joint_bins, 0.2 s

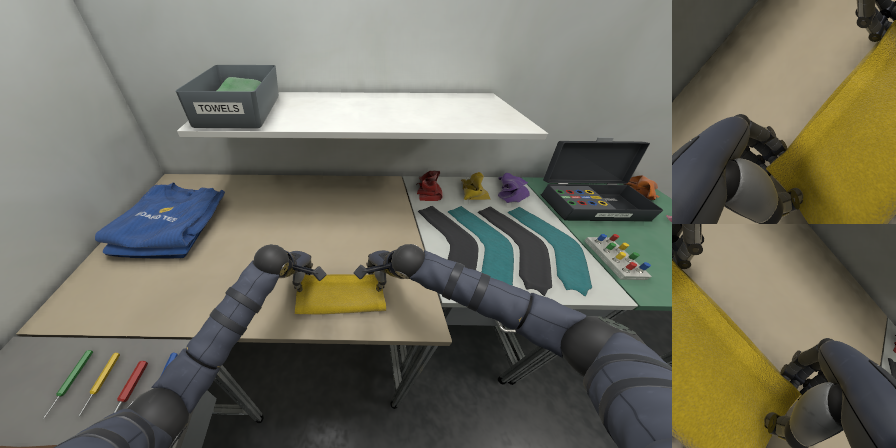R joints 49 34 -70 93 32 -60 47, 571 -117 32, -5 -1 -100, 97 25 -5, 29, tips 15 24 125, 21 69 125, 4 68 125, -12 66 122, -28 68 110. L joints 24 12 -30 92 14 -74 14, 569 95 32, -5 1 -100, -96 28 5, 29, tips 15 -25 124, 21 -69 125, 4 -68 125, -13 -66 122, -27 -69 109. Torso joints 747. Base. Head 0 43. Camera 133 0 664, 73 0 -68, 0 -100 0

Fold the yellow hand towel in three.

128 128 128 127 129 129 127 71 129 129 128 128 127 128 128 127 128 128 128 128 128 128 128 129 128 128 127 128 128 127 71 128 128 128 128 128 128 128 129 128 128 128 128 128 128 128 128 128 128 128 128 128
